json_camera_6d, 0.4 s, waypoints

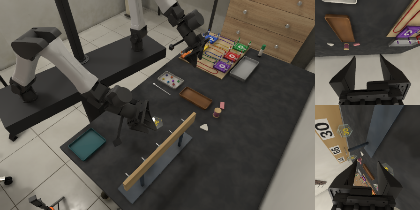R -30 100 816, 82 35 46, -55 26 79, 59. L 198 -217 1024, 61 73 32, 49 -66 57, 69. Camera 1547, 2 -65 -76
{"right": {"position": [-0.030, 0.100, 0.816], "rotation": [-0.157, 0.900, -0.407, -0.553, 0.262, 0.791], "gripper": 0.059}, "left": {"position": [0.198, -0.217, 1.024], "rotation": [-0.629, 0.192, 0.753, 0.486, -0.659, 0.574], "gripper": 0.069}}

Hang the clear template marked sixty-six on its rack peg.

{"right": {"position": [-0.022, 0.078, 0.847], "rotation": [-0.355, 0.912, -0.207, -0.644, -0.077, 0.761], "gripper": 0.065}, "left": {"position": [0.198, -0.217, 1.024], "rotation": [-0.629, 0.192, 0.754, 0.487, -0.659, 0.574], "gripper": 0.069}}
